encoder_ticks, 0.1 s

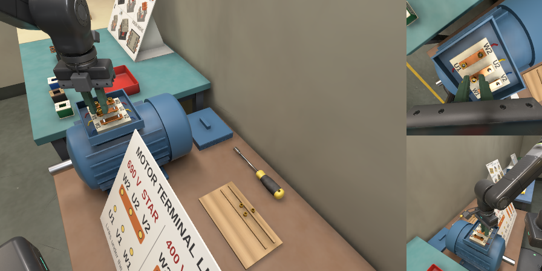R joints -40 31 95 0 54 172, 435 236 256, 0 0 -100, 75 -66 0, 17. Torso joints 496. Base. Camera 270 -278 629, 52 49 -70, 69 -72 1
1588,2395,3135,2051,2661,4002,17,496,0,0,2048

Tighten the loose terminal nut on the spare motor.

1588,2396,3134,2051,2661,4013,24,496,0,0,2048
